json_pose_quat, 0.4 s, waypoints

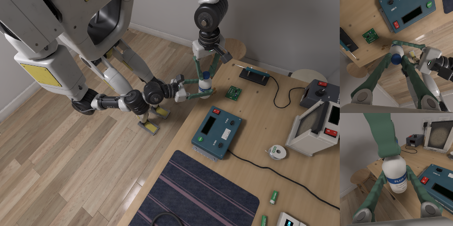R 543 14 122, 61 73 -31, 76 -65 0, 50. L 539 8 213, 0 0 -100, -62 -79 0, 30. Camera 725 -413 739, -36 32 -87, 83 54 -14
{"right": {"position": [0.543, 0.014, 0.122], "rotation": [0.248, -0.735, -0.339, -0.533], "gripper": 0.050}, "left": {"position": [0.539, 0.008, 0.213], "rotation": [0.001, -0.945, 0.326, 0.000], "gripper": 0.030}}

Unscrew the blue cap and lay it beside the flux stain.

{"right": {"position": [0.542, 0.013, 0.122], "rotation": [0.247, -0.734, -0.339, -0.533], "gripper": 0.044}, "left": {"position": [0.538, 0.008, 0.219], "rotation": [0.000, -0.950, 0.313, 0.000], "gripper": 0.020}}
